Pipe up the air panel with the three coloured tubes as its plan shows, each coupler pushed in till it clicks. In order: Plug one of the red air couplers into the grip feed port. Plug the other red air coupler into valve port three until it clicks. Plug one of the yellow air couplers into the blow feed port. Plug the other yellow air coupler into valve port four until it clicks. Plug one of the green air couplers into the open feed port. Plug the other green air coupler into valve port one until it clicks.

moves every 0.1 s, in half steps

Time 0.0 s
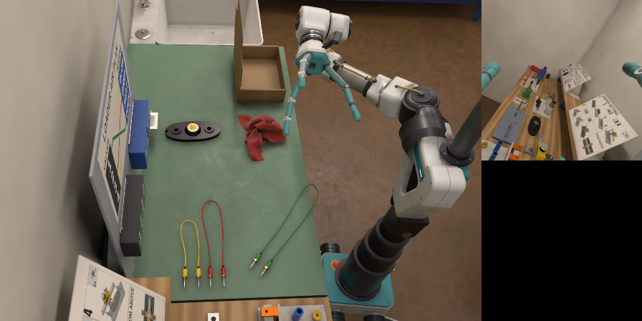C554 R556687421495507400400496505175t500404700i583548700m417548700e581755544

R503498497t500502500i498499500m502499500
Rt500506500i494496501m506496501
Rt500524505i477487506m523487506
Rt500527506i476486506m524486506
Rt500527504i476486504m524486504
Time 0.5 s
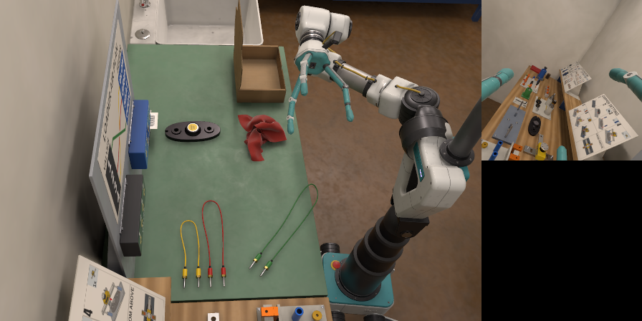C554 R556687421495507400400496505134t500426704i564537705m436537705e581755544

Rt500527502i476486502m524486502
Rt500527501i476486501m524486501
Rt500527499i477487499m523487499
Rt500520497i484491497m516491497
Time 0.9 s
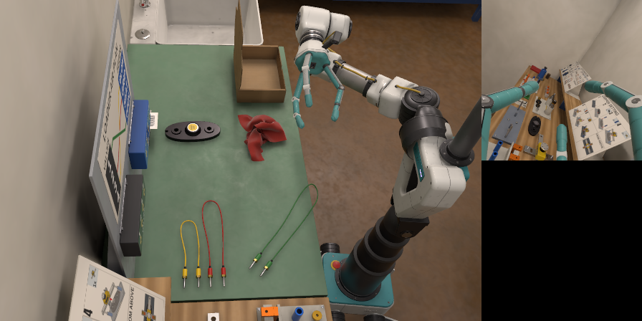C554 R556687421495507400400496505065t500461706i534519706m466519706e581755544

Rt500513497i489494497m511494497
Rt500510496i492495496m508495496
Rt500508496i492496496m508496496
Ri494497497m506497497
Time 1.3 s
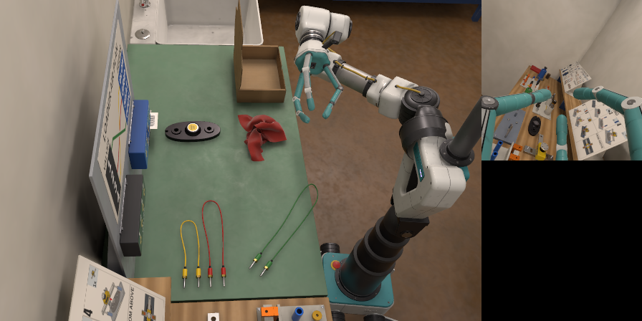C554 R556687421495507400400496505033t500478701i520512701m480512701e581755544

hold
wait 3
R505498493
R506496492
hold
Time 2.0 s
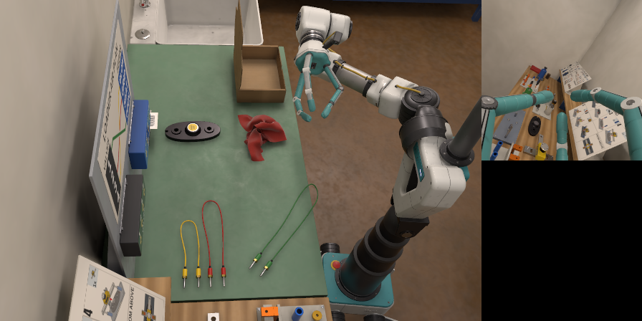C554 R556687421495507400400496505027t500480699i517510700m483510700e581755544

hold
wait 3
R497496497500502503500
R489492496498504507500
R479486497495506512500
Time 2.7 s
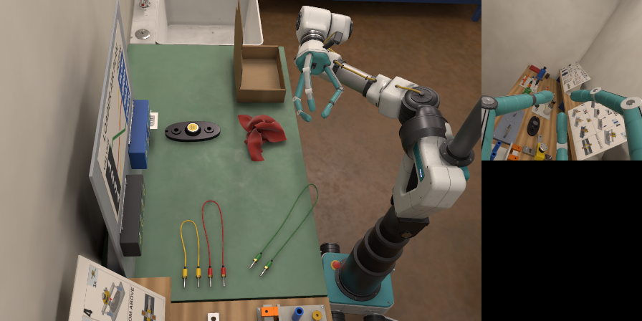C554 R556687421494507400400495505027t500480699i517510700m483510700e581754544

R468480496493510517500
R455474497490514522500
R443466499488520529500e501506502
R436460503485522537500e502508499
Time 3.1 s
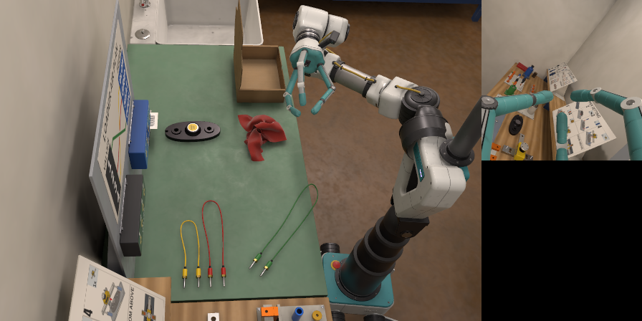C554 R549683421487501401402485512027t500480699i517510700m483510700e580755543

R430452505484526546500e503508503
R426446509484530551500e499510496
R424442513485534559500e499510496
R427438516486536566500e498512494
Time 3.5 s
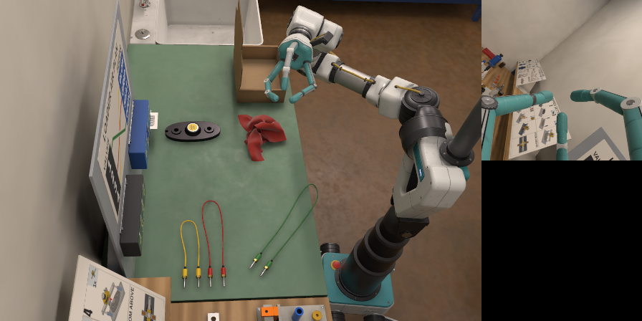C554 R536674423474488404412461529027t500480699i517510700m483510700e579755542

R431434521488540572500e498512494
R440432523489542579500e496514493
R452430524493544586500e496514493
R467430521497546593500e495514491
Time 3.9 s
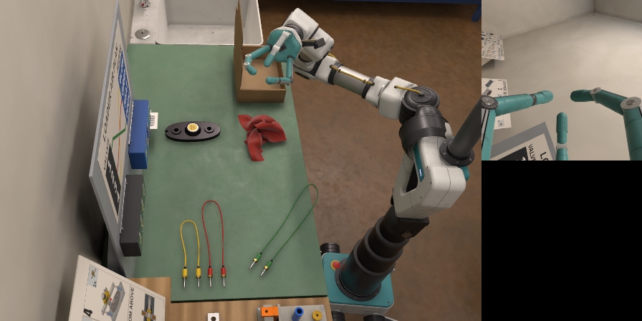C554 R524662428463469412443433548027t500480699i517510700m483510700e578757540

R485434516499548599500e496514493
R504440507503550604500e494516487
R526450496507548608500e495516488
R546464483513548611500e494516487
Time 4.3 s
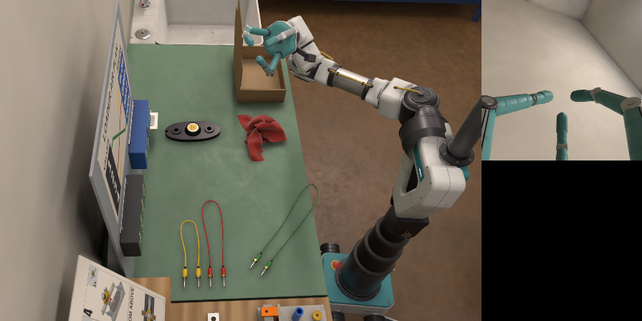C554 R522651431464449422501416554027t500480699i517510700m483510700e577758538

R563480469517548616500e495516488
R580502451520546620500
R592524435525542622500
R602552419529540624500
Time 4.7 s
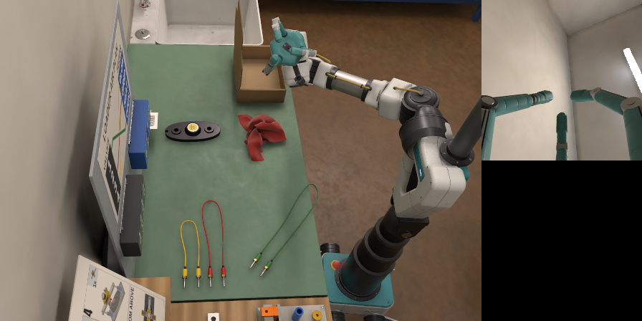C554 R534649425480439423564433537027t500480699i517510700m483510700e575760535

R605578408532536624500e495514488
R606604399536530626500e494512487
R602632392539526623500
R592658390543520622500
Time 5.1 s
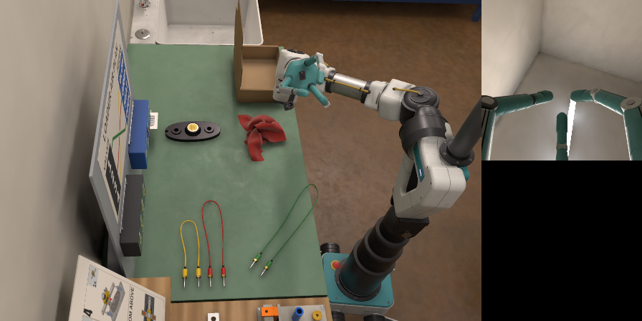C554 R552664410504449414598486513027t500480699i517510700m483510700e574762533

R582682393543516619500e498508494
R567698404546510616500e496508493
R549710417548506612500e498510494
R532718430550502605500e498504494
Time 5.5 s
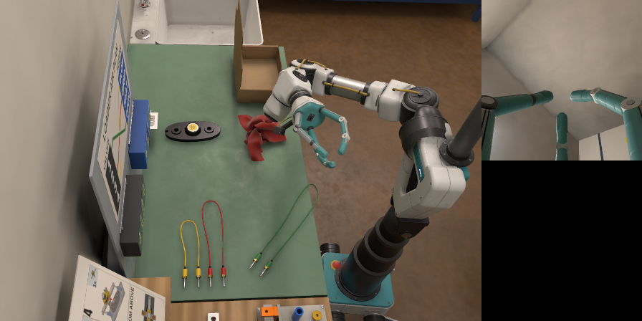C554 R564692395519474405592540508027t500480699i517510700m483510700e573764531

R515720447552500601500e499504496
R498716464551498594500
R484708482551496588500
R472696495550494581500e501494504
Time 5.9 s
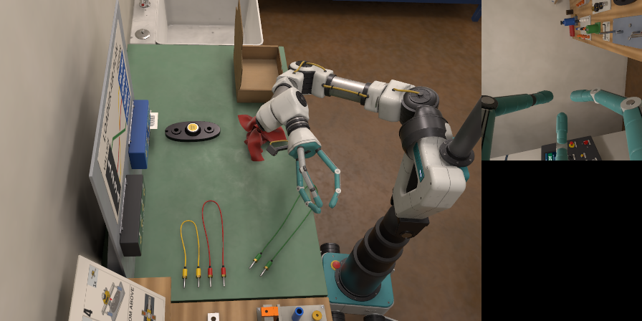C554 R566734387522516404553581526027t500480699i517510700m483510700e573765530

R464680508548492573500e501494504
R459662517545490564500e500498500
R457644524543490555500e501496504
R458624528539492548500e501496504
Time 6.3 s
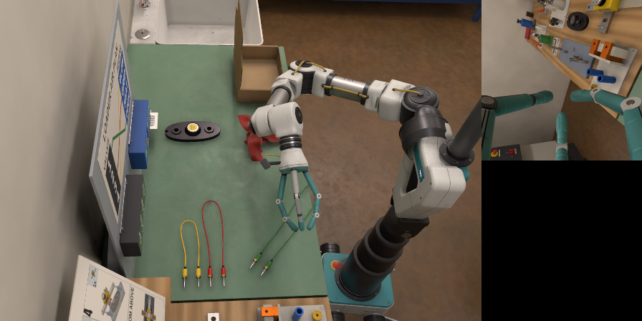C554 R559763389514546412520585548027t500480699i517510700m483510700e573765531

R463606530536492541500e501496504
R466586528529494533500e502496506
R473564524524496527500e502494506
R480546517517496520500e501498502
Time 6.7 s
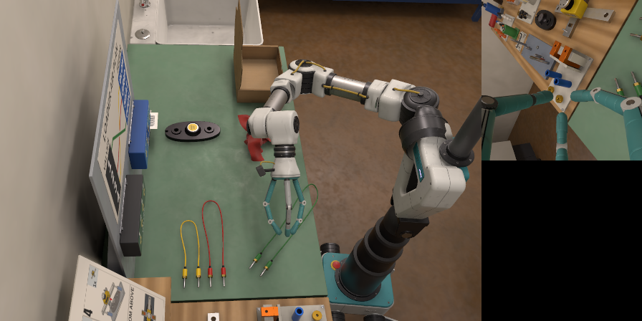C554 R552780395507562422501578562027t500480699i517510700m483510700e573764531

R489526509
R495514504507498505500
R500504500504500502500
hold
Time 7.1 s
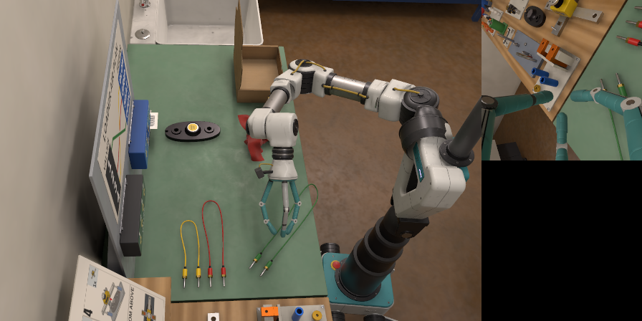C554 R551784397504566425497575566027t500480699i517510700m483510700e573764531

hold
hold
R483508496i500500499m500500499
R462518496
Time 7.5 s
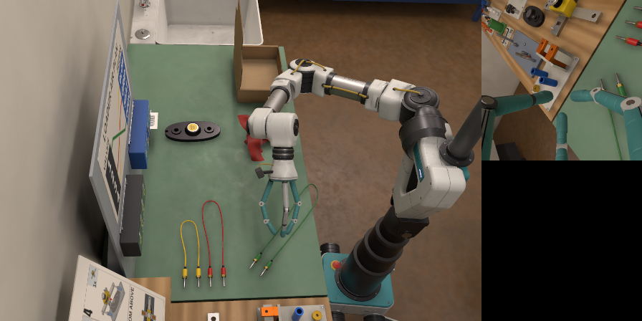C554 R550784397504566425497575566027t500480699i517510700m483510700e573764531

R430534493i501500500
R406546492m499500500
R390554490
R382560489
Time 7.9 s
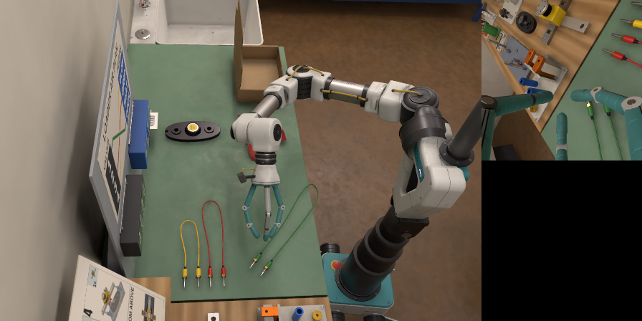C554 R539789396504566425497575566028t500480699i518510700m483510699e571768526

R379562489
R376562489
R377562491
R380564491
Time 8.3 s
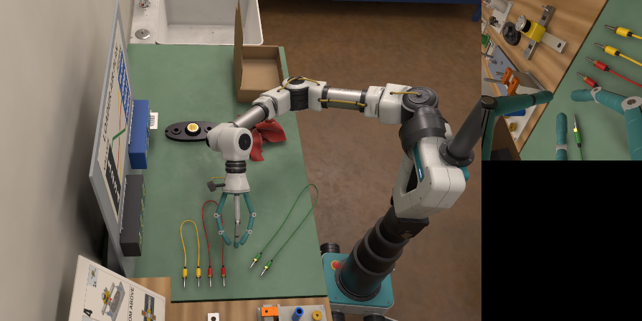C554 R517801395505566425497575566028t500480699i518510700m482510699e568772516

R397572492
R418580492
R448580495
R473570497
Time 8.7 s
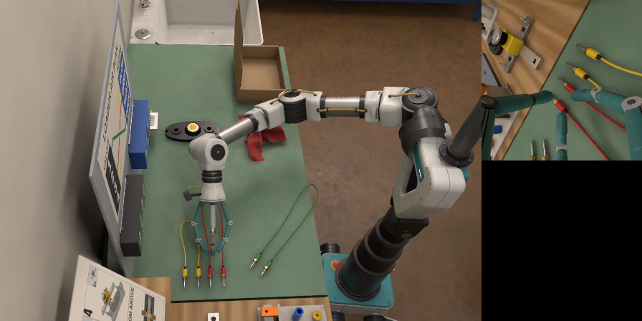C554 R502813394505566425497575566028t500480699i518510700m482510699e566776506

R490546498
hold
hold
hold
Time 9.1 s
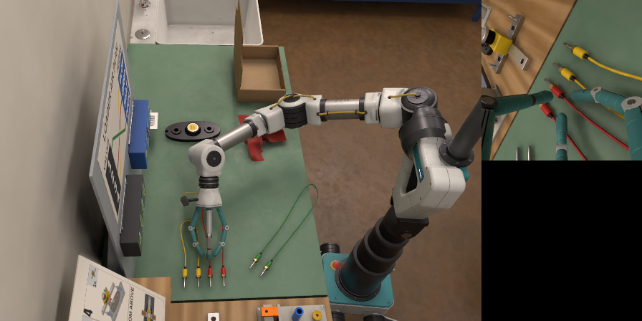C554 R501819394504566425497575566028t500480699i518510700m482510699e566778505

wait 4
R502496499
hold
hold
R504502483500502500500t500501500i498499499m501500500
R506506468t500507498i491495497m508496498
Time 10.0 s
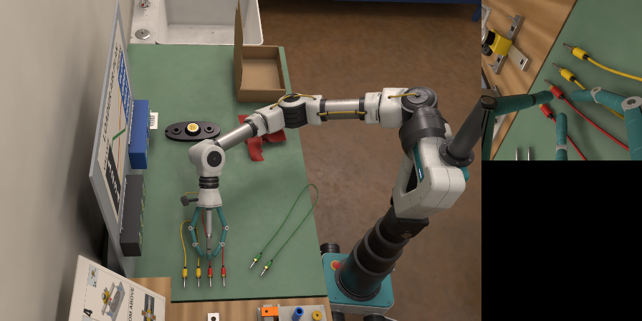C554 R500819393504566425497575566026t500481699i517510699m483510699e566778505

R512512450498504501500t500502500i498499500m501499500
R512514444t500504499i495497499m505497499
R513520451500504500500t500497501i503502501m498501501
R510522462i502501501
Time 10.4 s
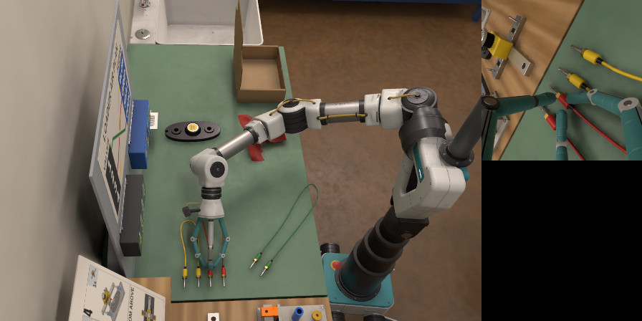C554 R502822385502566425498575566019t500483699i513508698m487508699e566780500

R506526473500502500500
R504524483
R502518490
hold
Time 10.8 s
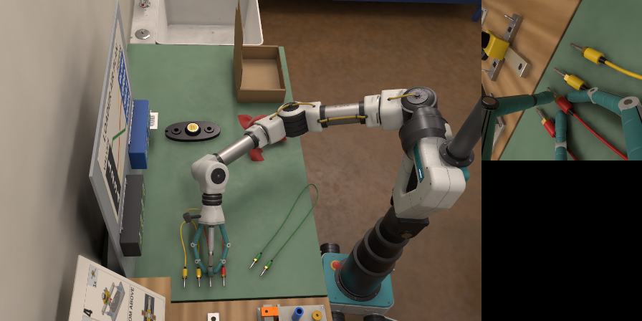C554 R502825383502566425498575566021t500482699i515506699m485507698e566781498

Ri501503500m499502501
Ri501504501m499503501
Rm498504502
Ri502505502m498505502
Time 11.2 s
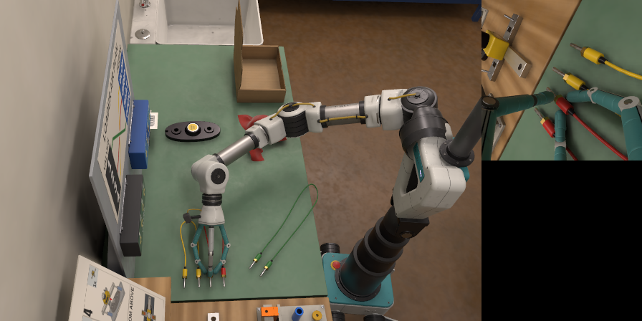C554 R502825383502566425498575566020t500482699i515506698m486506698e566781498

Ri486496498m514496498
hold
Ri489497498m511497498
Ri491502498m509502498
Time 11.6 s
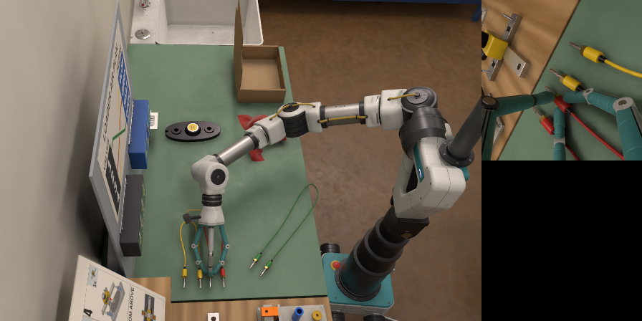C554 R502826383502566425498575566015t500482699i511503699m489503699e566782498

hold
hold
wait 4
R504480499500504500500
R506456500501508502500
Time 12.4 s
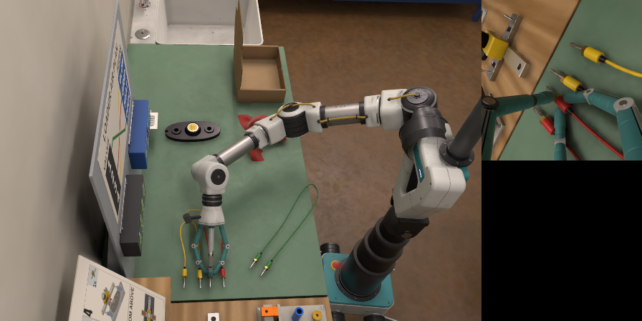C554 R502825382502566425499575566015t500482699i511504699m489504699e566782498

R504424510501518502500
R501402526501526502500
R500394551502534499500
R497396572502542499500
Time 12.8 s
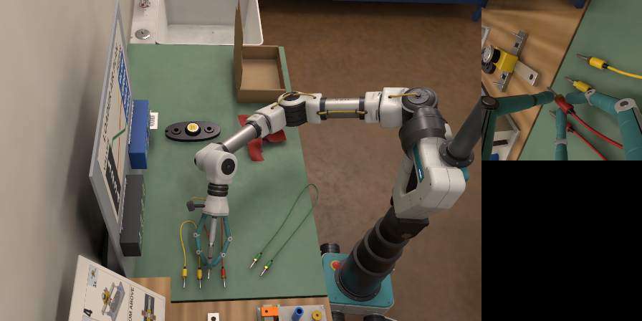C554 R501812386492566426506575566016t500482699i511506699m489506699e566775507

R494400590502546499500
R494404596500548500500
R494404599500550500500
R492406597500550500500
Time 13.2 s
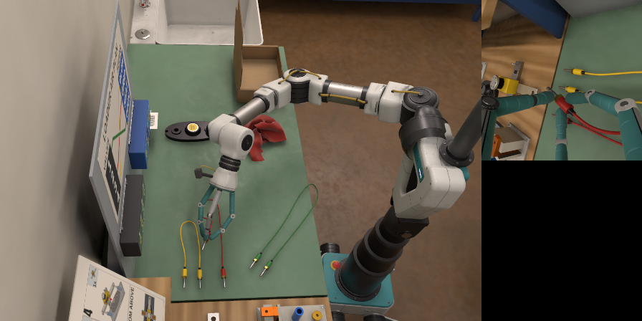C554 R499799399475567430521575563016t500482699i511506699m489506699e569764523

R491408599502550499500
R491414599502550499500e532422573
R491418599500550497500e533426564
R491424599502552499500e532432555
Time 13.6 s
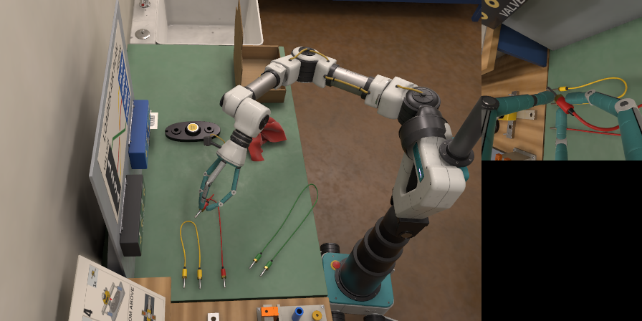C554 R496783418455567441540574554016t500482699i511506699m489506699e574752535

R489430600502552499500e532442549
R488436598502552499500e530446540
R486440600502552499500
R486442600502550499500
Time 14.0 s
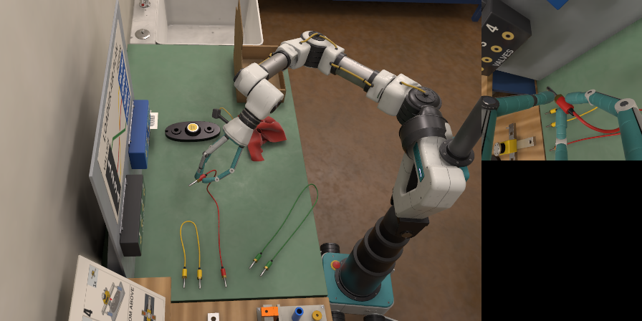C554 R493773436441567456554574540016t500482699i511506699m489506699e579743543

R484444597502550499500
R478450591502550499500
R467460574502548499500
R452472558502546499500
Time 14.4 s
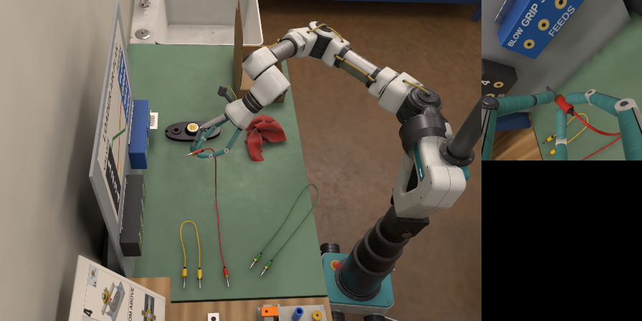C554 R488765452432568474563573524016t500482699i511506699m489506699e582737545

R435486535502544499500
R425498518502540499500
R426506504503534500500
R435508496501526502500
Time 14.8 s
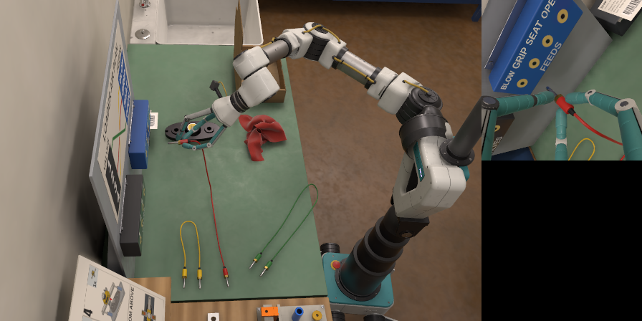C554 R477765458428569490568572510016t500482699i511506699m489506699e576734538

R457504493501518502500
hold
hold
hold
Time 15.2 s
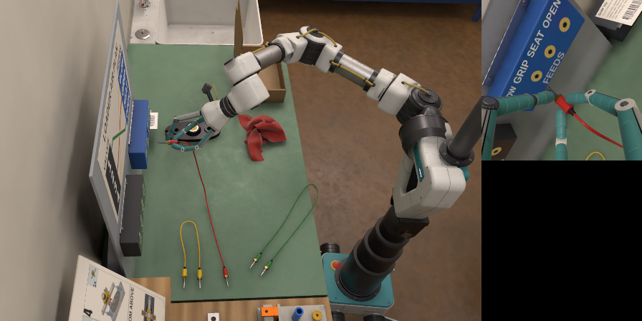C554 R471765458427569496569573505016t500482699i511506699m489506699e573733533

hold
hold
R490496498
R477492499498502501500
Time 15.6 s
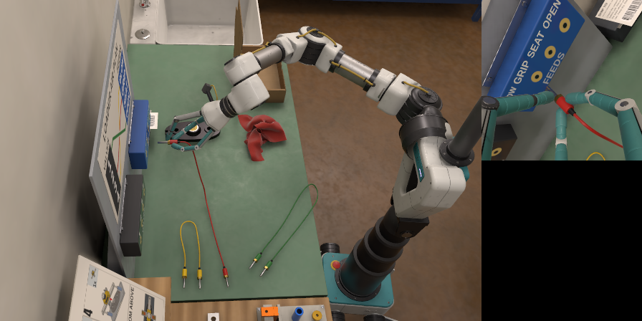C554 R471765458427569496568573505016t500482699i511506699m489506699e573733533

R468490496
R465490496
R469492495
R475494496
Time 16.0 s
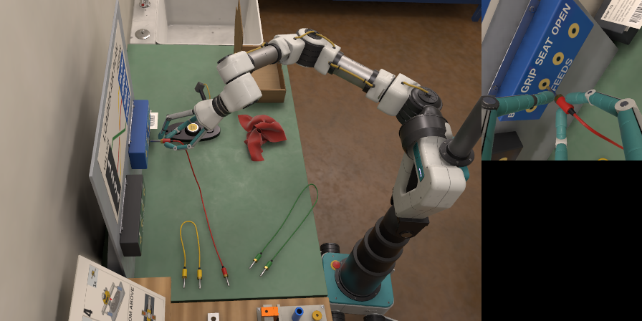C554 R465764458427568496568573504016t500482699i511506699m489506699e571733530

R478496496
R480498496
R482498495
R483498496
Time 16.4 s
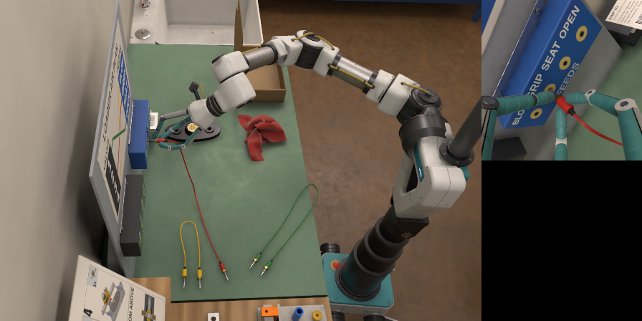C554 R462764458427568496568573504016t500482699i511506700m489506700e570733528

R489496496
hold
hold
hold
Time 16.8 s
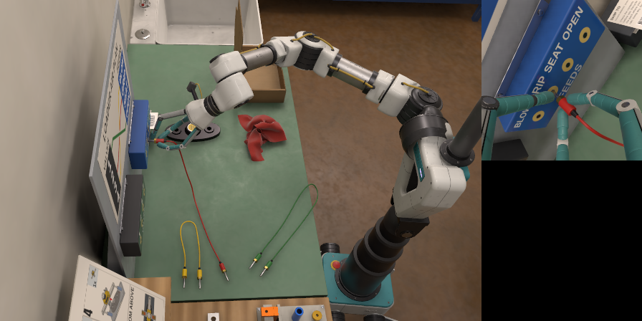C554 R460764457427568496568573503018t500482699i511508700m489508700e569733527

hold
hold
hold
hold
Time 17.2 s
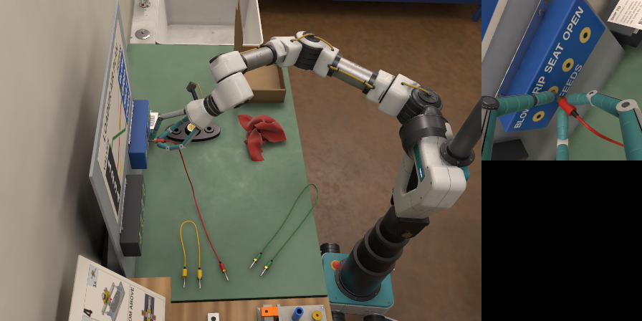C554 R460764457427568496568573503018t500482699i511508700m489508700e569733527

Ri498499499m502500499
Ri507504500m493504500
R499498498i510506500m490506500
Ri511506500m489506500
Ri502501500m498501500
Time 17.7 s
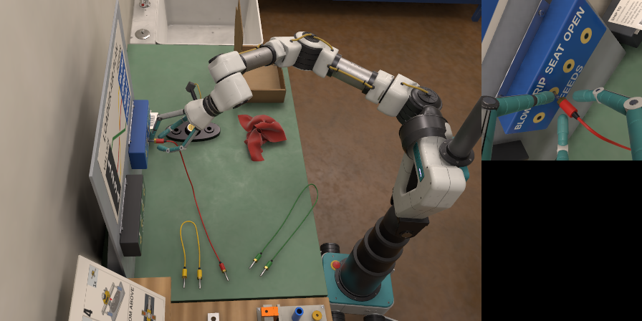C554 R460764458427568496568573503032t500482699i521514700m480514700e569733527

Ri497497500m503497500
hold
Ri498497500m502497500
hold
hold
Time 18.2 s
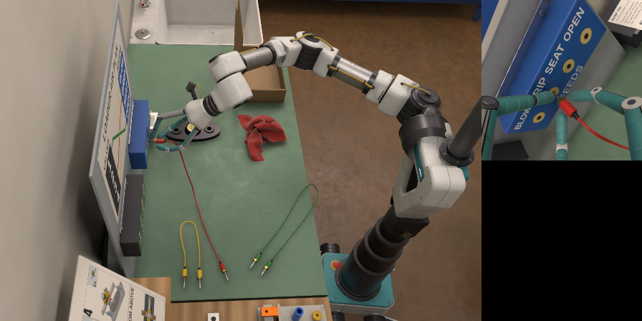C554 R460764458427568496568573504027t500482699i518510700m482510700e569733527

R509500498500502506500
R516502497501500513500e513500524
R526506499500500521500e520510538
R533506501500498527500
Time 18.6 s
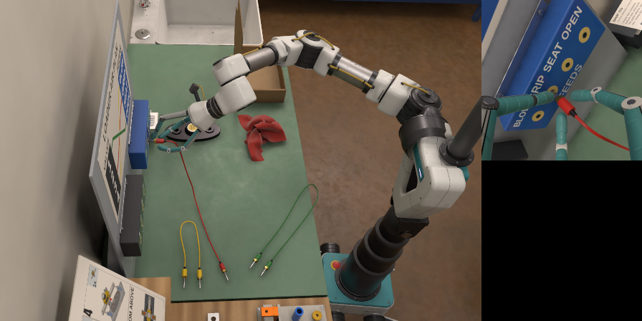C554 R461764458423564496564577503026t500482699i518510700m482510700e571733530

R534506499498498525500
R528504499500498521500
R519502497499500514500
hold
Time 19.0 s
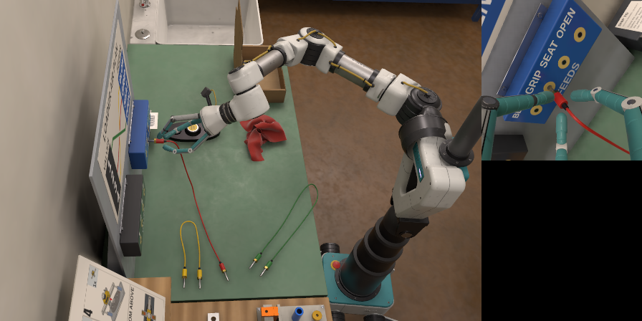C554 R465765458416554495554584504026t500482699i518510700m482510700e574736536

hold
hold
hold
Ri490494500m510494500
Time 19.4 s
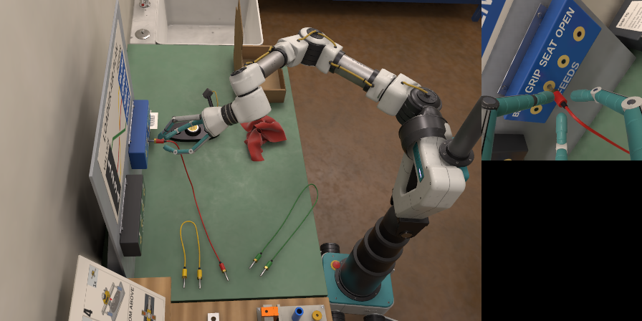C554 R465765458415553495553585503026t500482699i517510700m483510700e574736536

Ri488493499m512494499
Ri488493498m512493498
Ri492496498m509495498
Ri488494496m513493496
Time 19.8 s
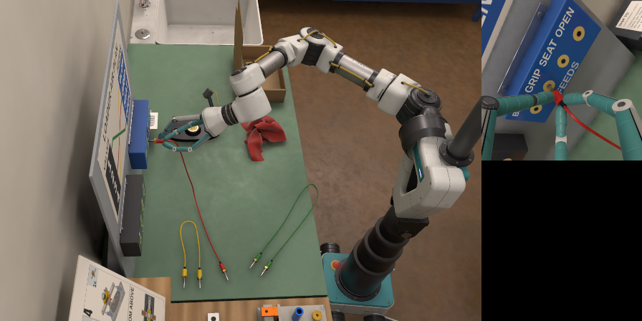C554 R465765458415553495553585503012t500482699i509504699m492504699e574736536

Ri485493495m515493495
Ri483494494m517493494
Ri482495494m519494493
Ri480497493m520496492
Ri478498492m521497492
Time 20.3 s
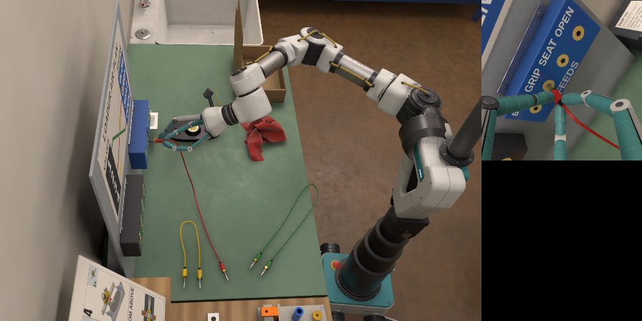C554 R466765458415553495553585503009t500482699i508502699m493502699e574736536

hold
hold
R490494498
R479494497
R469492495
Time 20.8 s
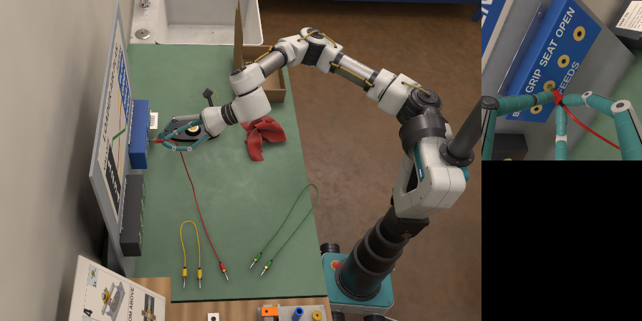C554 R465765458415553495553585503010t500482699i507504699m493503699e574736535

R462492496
R461492495
R459490496i483493494m516493494
Ri483493494m516492494
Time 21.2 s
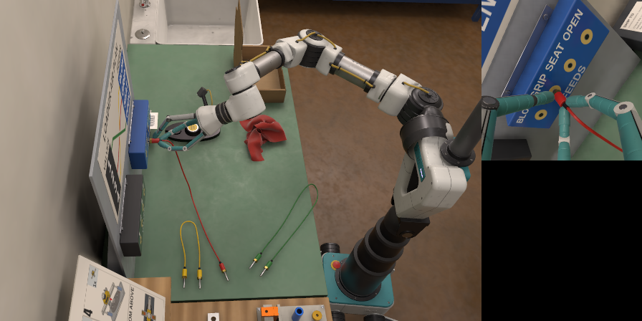C554 R461764457416554495554584503014t500482699i507509700m493508699e572736533

hold
R492496499
R499500498
R507502499
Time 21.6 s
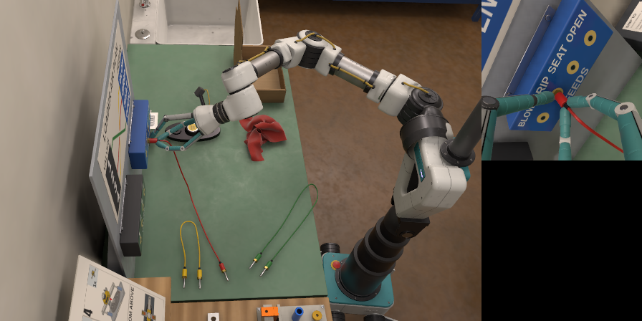C554 R460764457416554495554584503015t500482699i507510700m493509699e572736532

R513502499
hold
R509498498
Ri483496494
